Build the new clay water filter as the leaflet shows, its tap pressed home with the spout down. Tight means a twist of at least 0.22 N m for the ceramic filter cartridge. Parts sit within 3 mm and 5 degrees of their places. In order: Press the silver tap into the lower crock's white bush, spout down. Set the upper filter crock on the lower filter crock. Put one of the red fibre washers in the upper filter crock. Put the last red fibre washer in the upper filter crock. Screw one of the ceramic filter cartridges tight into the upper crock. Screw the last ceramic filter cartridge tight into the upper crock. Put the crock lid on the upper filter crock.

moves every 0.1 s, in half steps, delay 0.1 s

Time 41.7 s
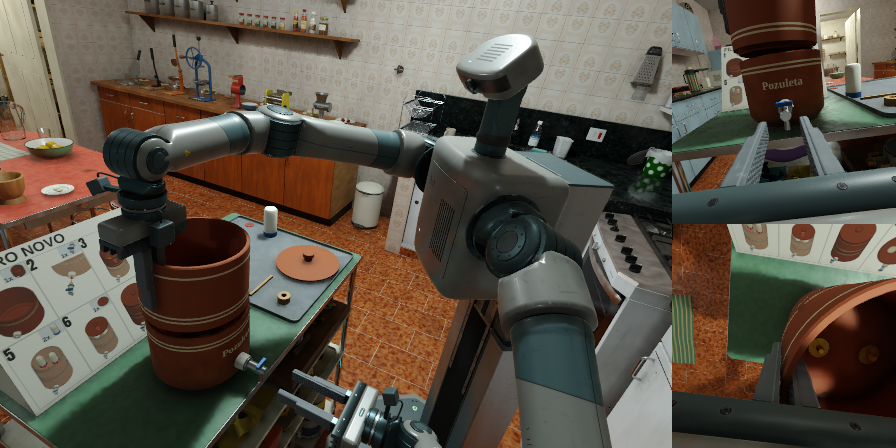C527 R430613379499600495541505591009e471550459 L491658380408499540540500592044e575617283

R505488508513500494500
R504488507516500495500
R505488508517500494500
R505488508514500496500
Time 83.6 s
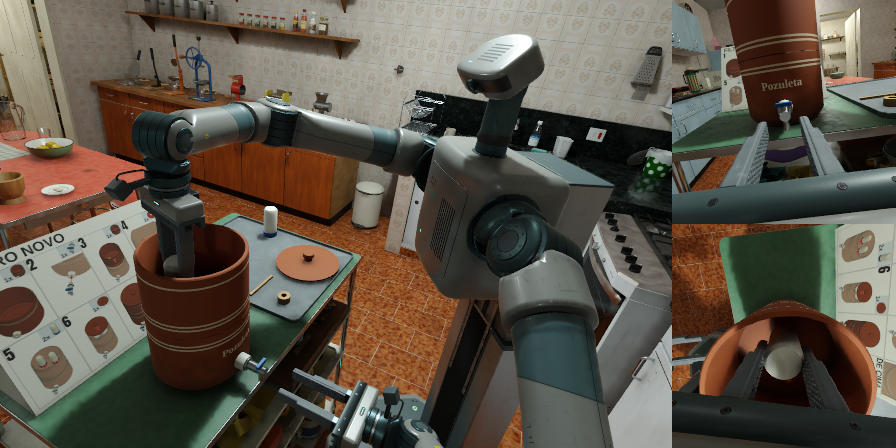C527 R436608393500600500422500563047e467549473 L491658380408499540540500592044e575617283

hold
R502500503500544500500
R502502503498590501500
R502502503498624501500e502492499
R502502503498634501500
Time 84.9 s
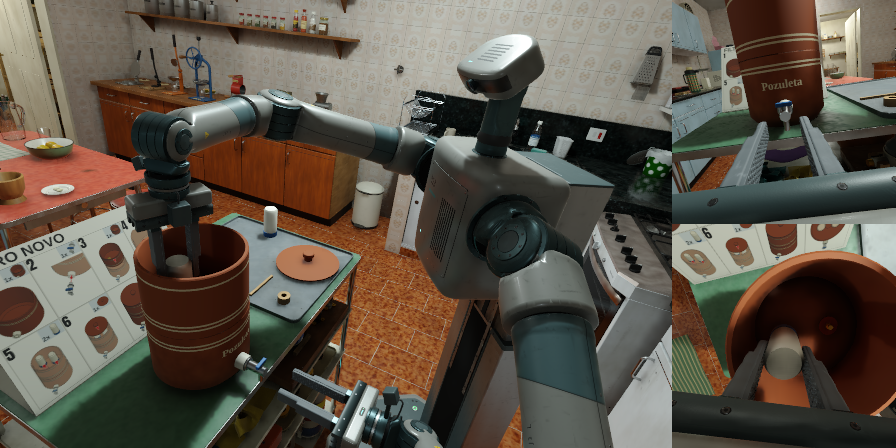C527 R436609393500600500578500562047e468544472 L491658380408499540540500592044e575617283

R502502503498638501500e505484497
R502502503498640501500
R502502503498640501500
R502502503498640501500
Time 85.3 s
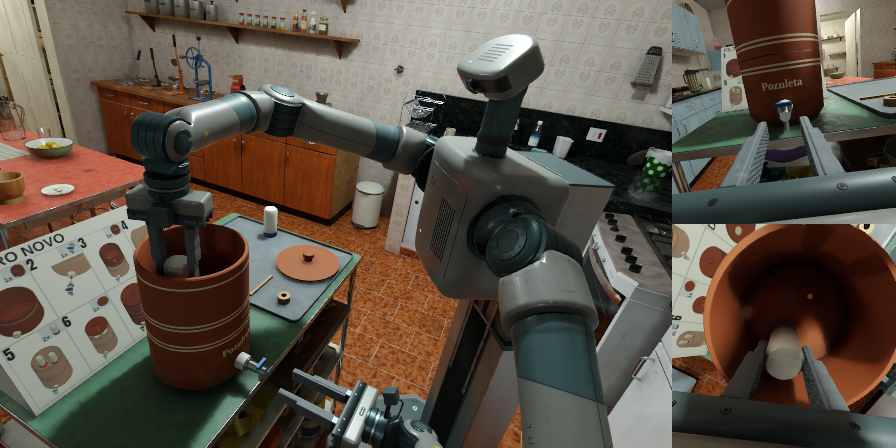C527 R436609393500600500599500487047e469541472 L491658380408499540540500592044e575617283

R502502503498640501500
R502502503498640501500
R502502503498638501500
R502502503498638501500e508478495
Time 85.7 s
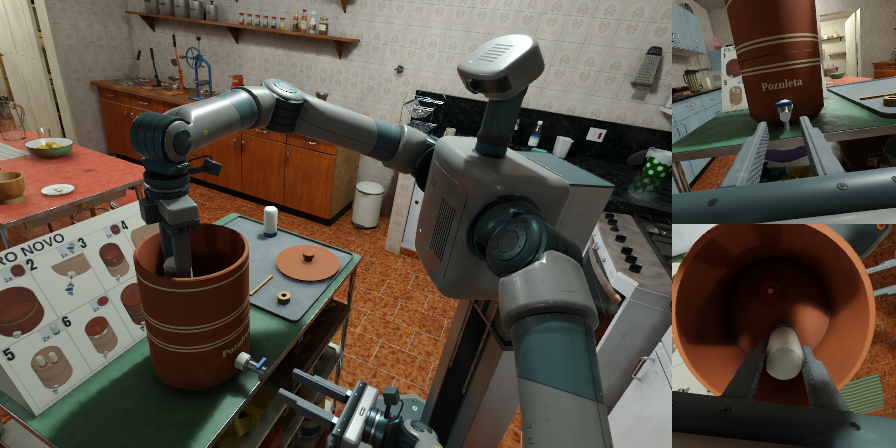C527 R436609393500600500559500419047e470539472 L491658380408499540540500592044e575617283

R502502503498638501500
R502502503498640501500
R502502503498640501500
R504502502498640501500
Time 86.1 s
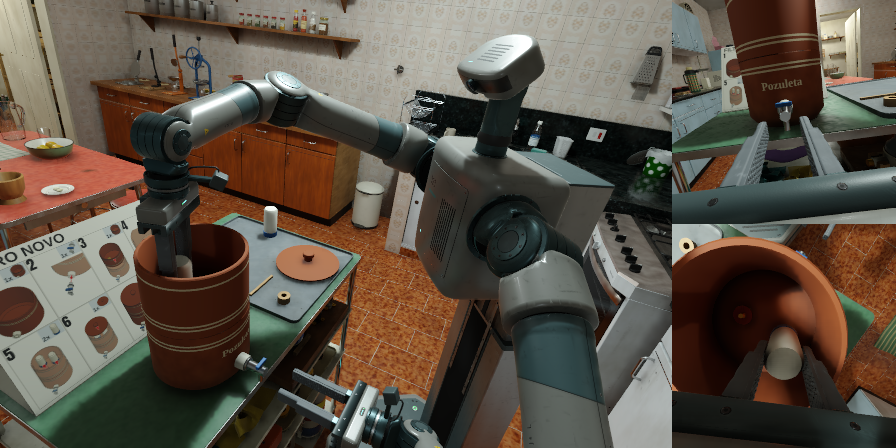C527 R436609393500600500484500401047e471535471 L491658380408499540540500592044e575617283

R504502502500640500500
R504502502500640500500
R502502503500640500500
R502502503500632500500
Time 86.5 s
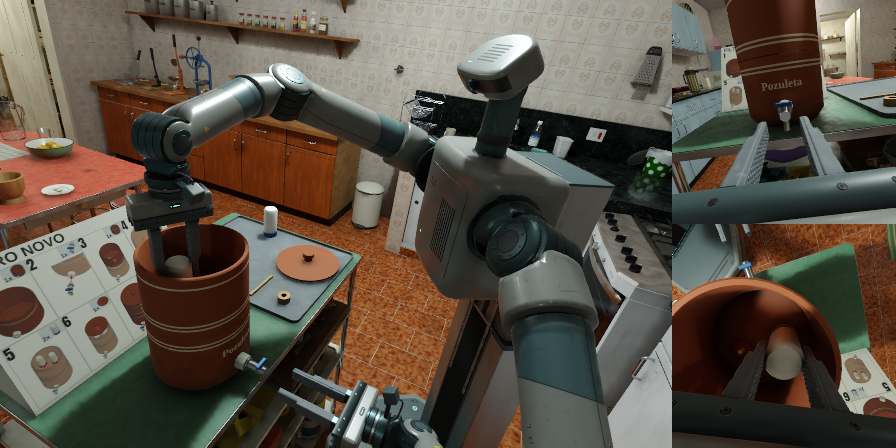C527 R436609393500600500417500444047e473530470 L491658380408499540540500592044e575617283

R502502503500594500500
hold
R502500503500518500500
hold
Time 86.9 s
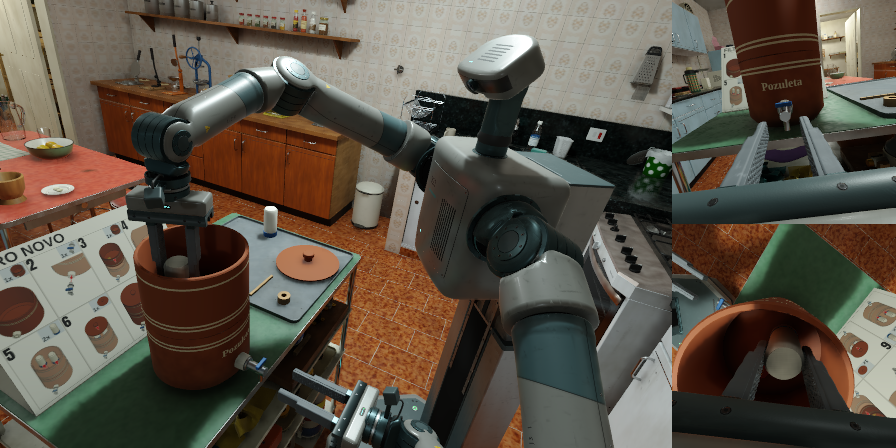C527 R436609393500600500400500500047e475527469 L491658380408499540540500592044e575617283

hold
hold
R502498503
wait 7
R502498503500500500510
hold
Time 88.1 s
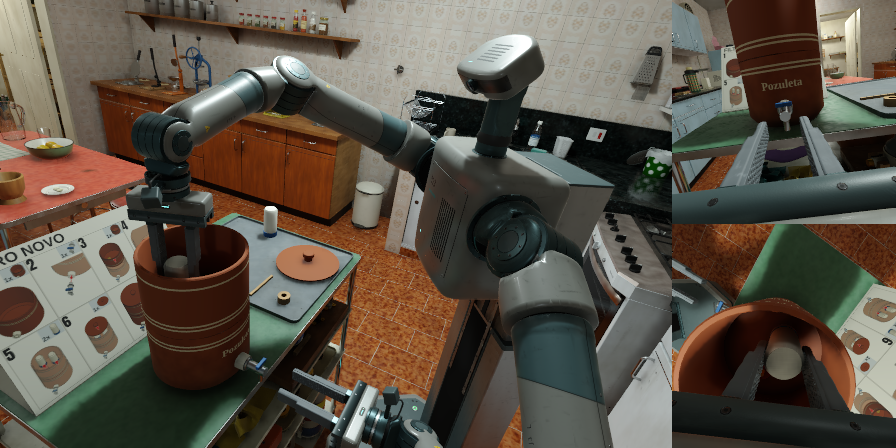C527 R436609393500600500400500502047e475527469 L491658380408499540540500592044e575617283

hold
hold
R503498501500490500500
R503500501500452500500
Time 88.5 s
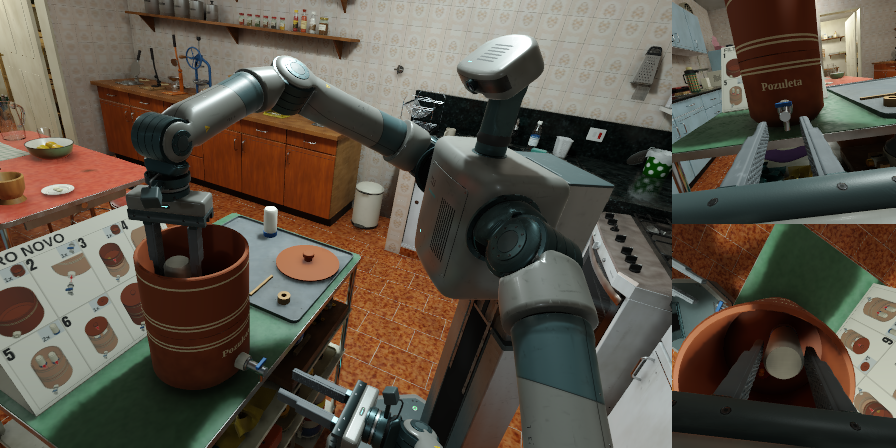C527 R436609393500600500400500502057e475527469 L491658380408499540540500592044e575617283

R504502502500410500500
R502502503498380501500
R502500503498368501500
R502498503499364503500
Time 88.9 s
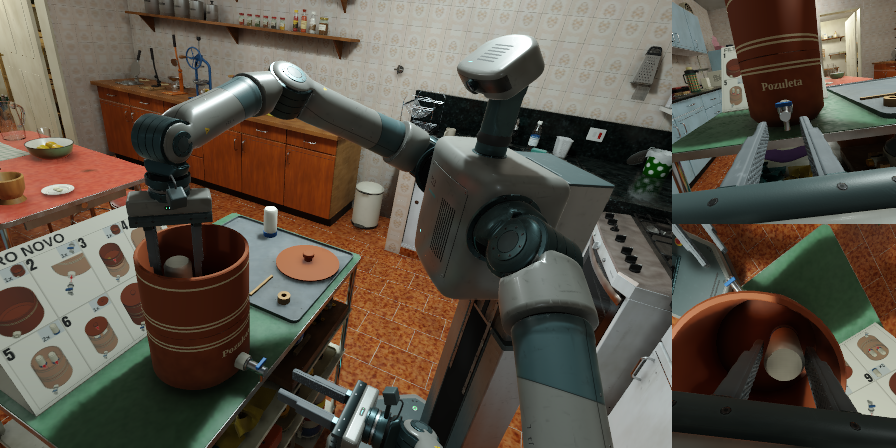C527 R436610393500600500408500462057e473530470 L491658380408499540540500592044e575617283

R502498503501362502500
R502498503501362502500
R501498502500362500500
R501498502500362500500
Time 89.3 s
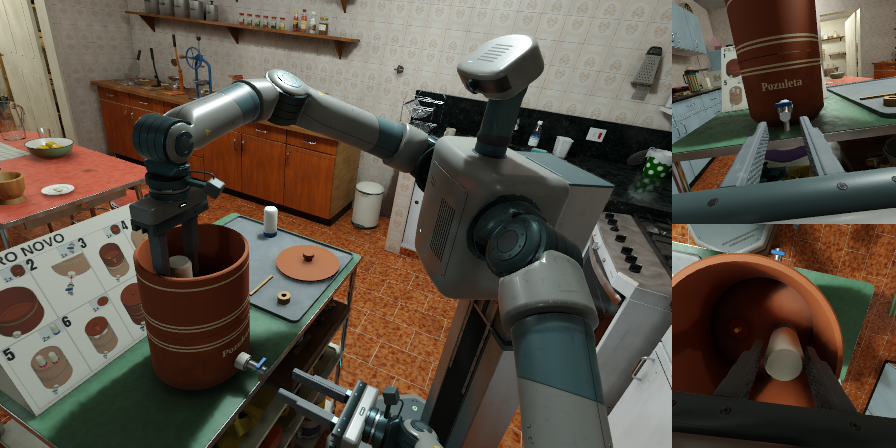C527 R436609393500600500472500404057e471534471 L491658380408499540540500592044e575617283

R502498503500362500500
R502498503501364502500
R504498502500364500500
R502498503500362500500
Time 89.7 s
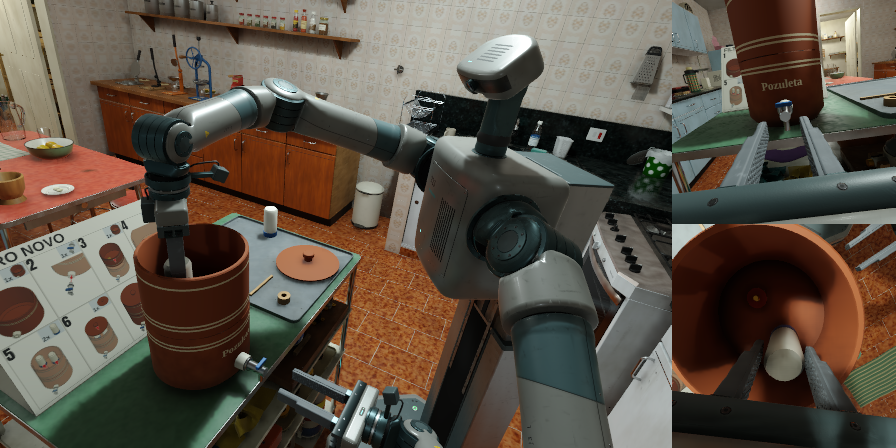C527 R436610393500600500550500413057e470539472 L491658380408499540540500592044e575617283

R502500503500362500500
R502500503498362501500e495514496
R502498503498364501500
R502498503500364500500
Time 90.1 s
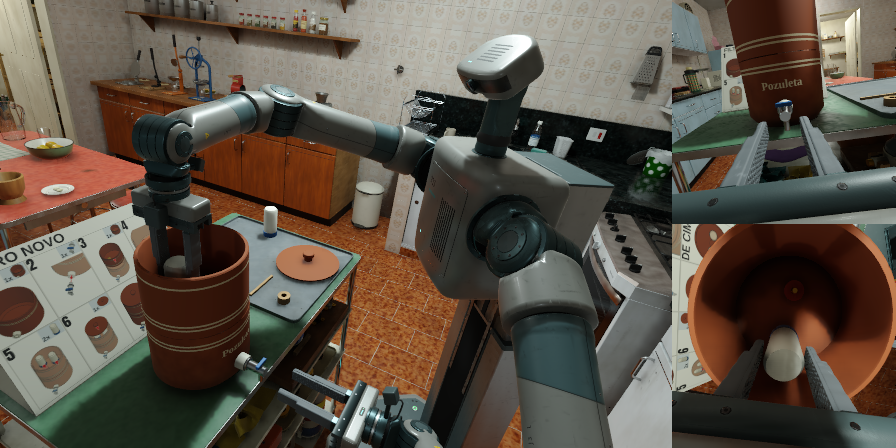C527 R436610393500600500597500475057e469542473 L491658380408499540540500592044e575617283

R502498503501362502500
R503498501501362502500
R501498502501362502500
R502498503500362500500
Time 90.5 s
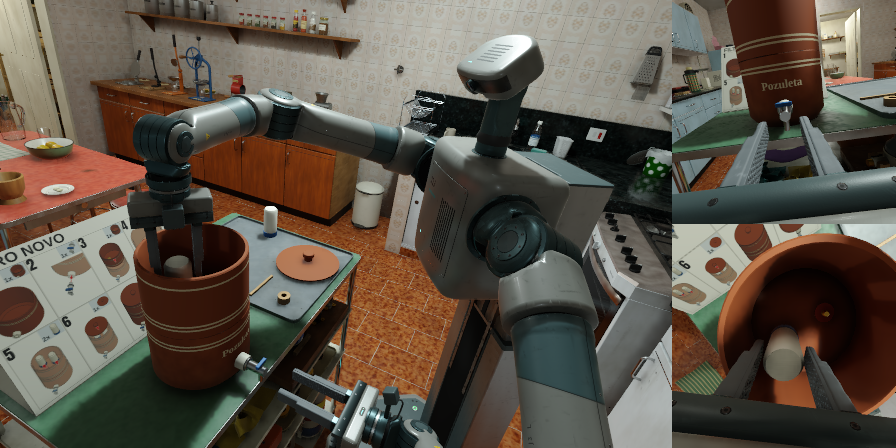C527 R436610393499600500585501552057e468544473 L491658380408499540540500592044e575617283

R502498503500372500500
R502498503500412500500
R504498502500454500500
hold
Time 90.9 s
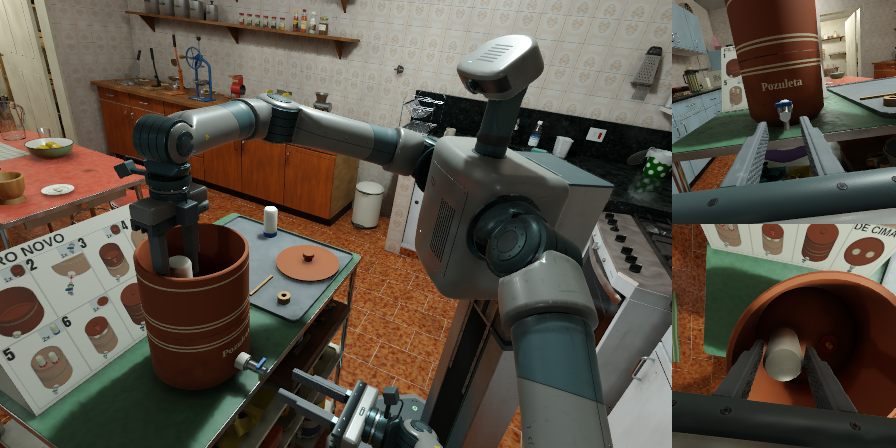C527 R436610393500600499536501593057e467547473 L491658380408499540540500592044e575617283

hold
hold
R501498502500500500460
R501498502500500500460
R502498503500500500460
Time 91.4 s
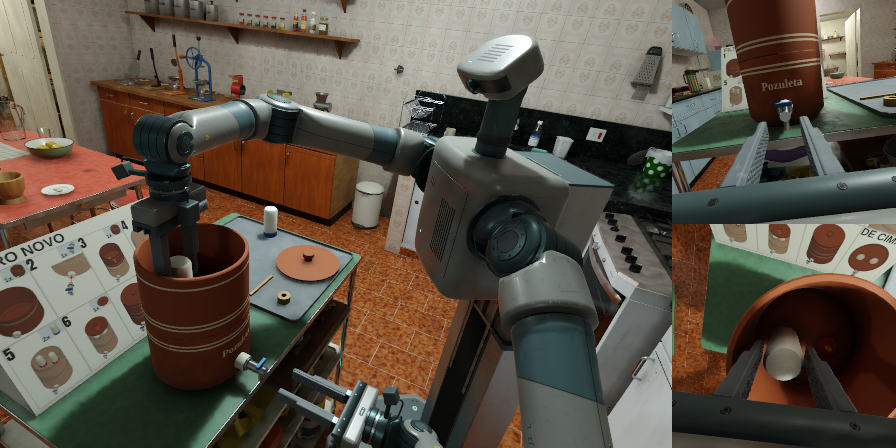C527 R436610393500600500532500595057e467547473 L491658380408499540540500592044e575617283

R502498503500500500490
R502498503500510500490
R502498503500550500490
R502498503500592500500
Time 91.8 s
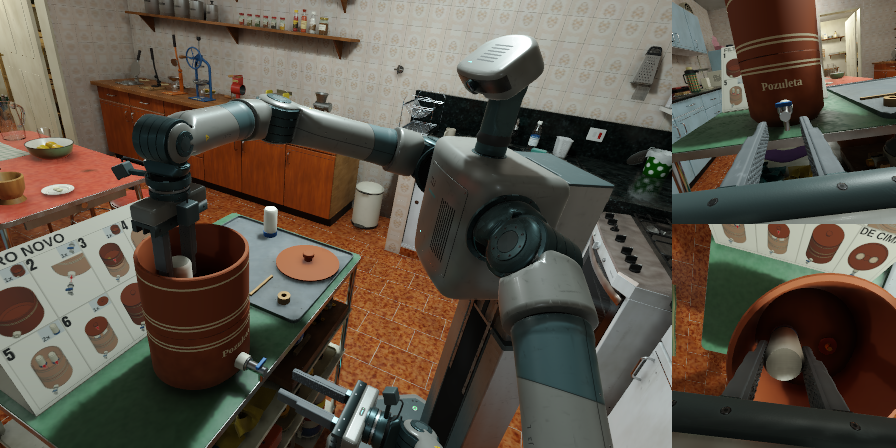C527 R436610393500600500535500594047e467547473 L491658380408499540540500592044e575617283

R502498503500622500500
R502498503500634500500
R502498503500638500500
R502498503500638500500e506482491
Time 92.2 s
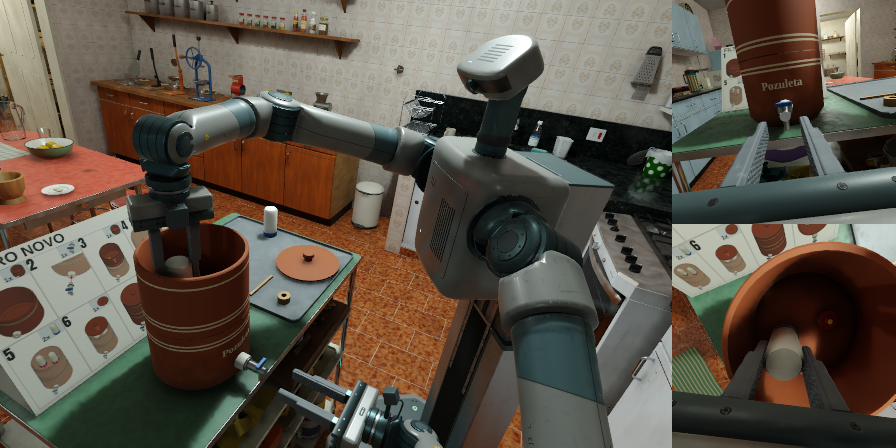C527 R436610393500600500586500551047e468545473 L491658380408499540540500592044e575617283

R502498503500638500500
R502498503500638500500
R502498503498638501500
R502498503498638501500
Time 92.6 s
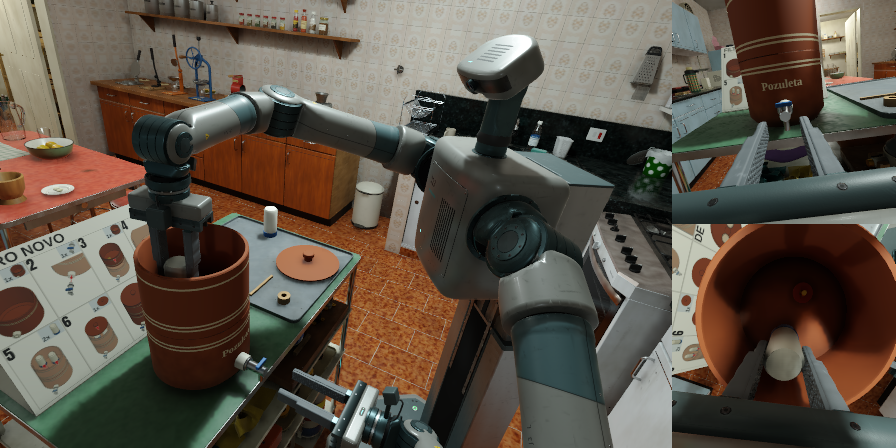C527 R436610393500600500596500473047e469542472 L491658380408499540540500592044e575617283

R502498503497638499500
R502498503497638499500
R502498503498638501500
R504498502498638501500e509478492
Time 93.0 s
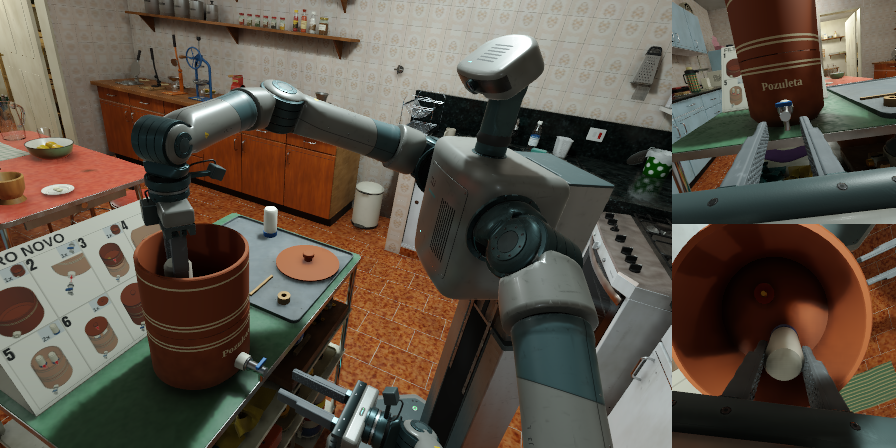C527 R436610393500600500547500412047e469539472 L491658380408499540540500592044e575617283

R504498502498638501500
R504498502498638501500
R504498502498638501500
R504498502498638501500
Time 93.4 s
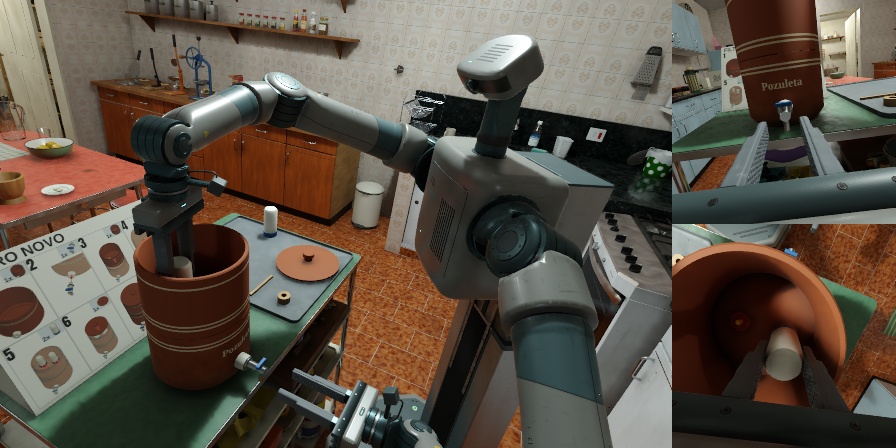C527 R436610393500600500469500405047e471535471 L491658380408499540540500592044e575617283

R504498502498638501500
R504498502498638501500
R504498502498638501500
R504498502498628501500
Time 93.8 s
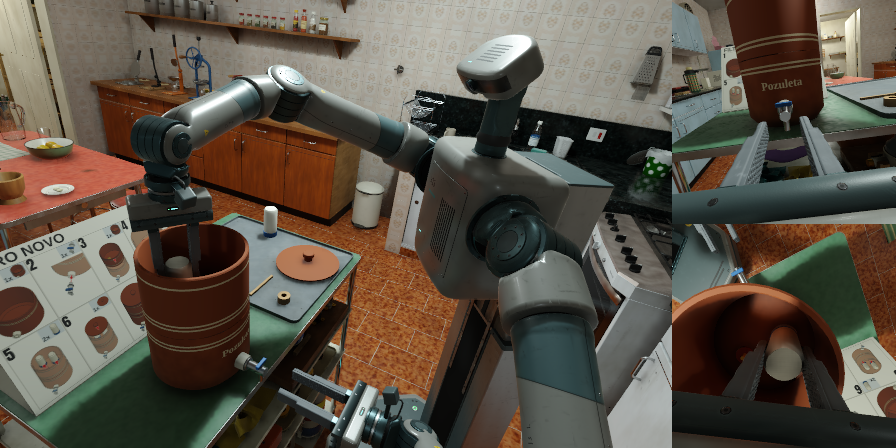C527 R436610393500600500410500456047e473532470 L491658380408499540540500592044e575617283

R502498503498590501500
hold
hold
hold
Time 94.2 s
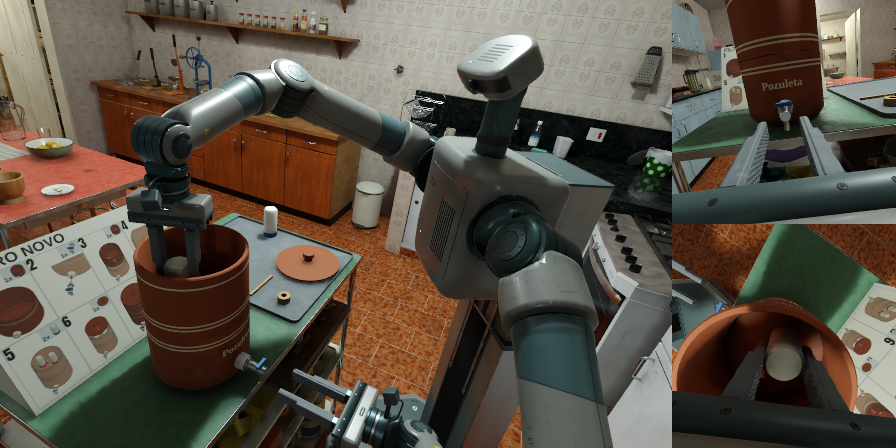C527 R436610393500600500400500503047e474529469 L491658380408499540540500592044e575617283

hold
R503498501499500503510
hold
hold
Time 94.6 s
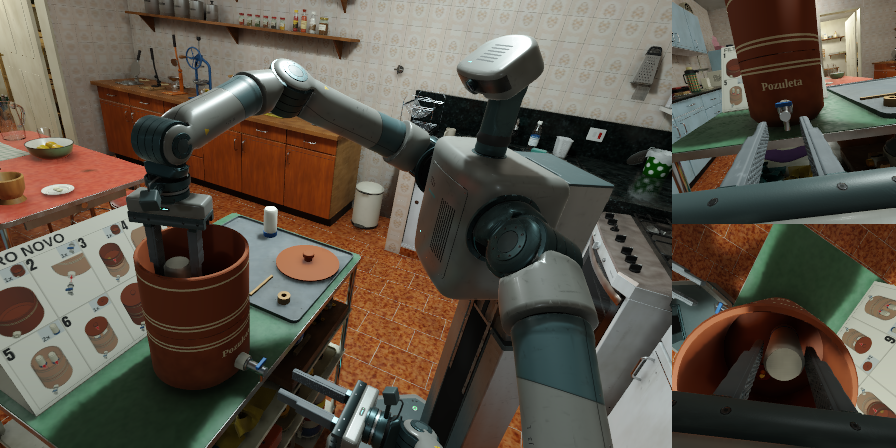C527 R436610393500600500400500504057e474529469 L491658380408499540540500592044e575617283

R502498503500472500500
R502498503500430500500
R502498503500390500500
R501498502500370500500
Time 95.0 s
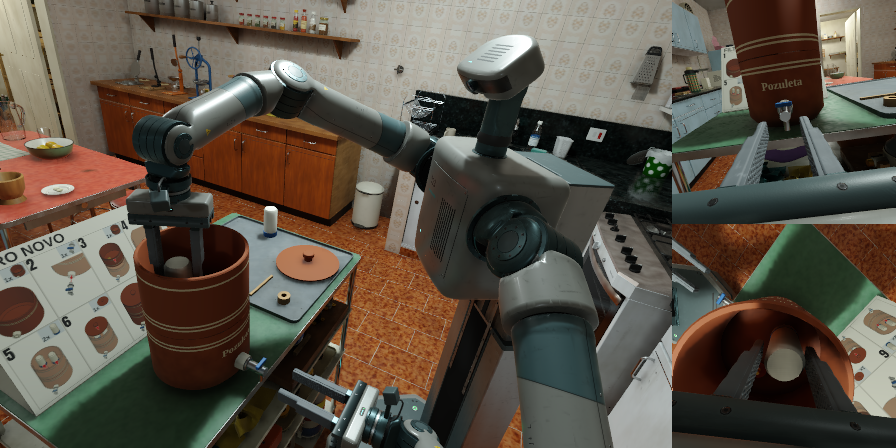C527 R436610393500600500402500481057e474529469 L491658380408499540540500592044e575617283

R502498503500364500500
R501498502500362500500
R500498504500362500500e492522498
R501498502498362501500
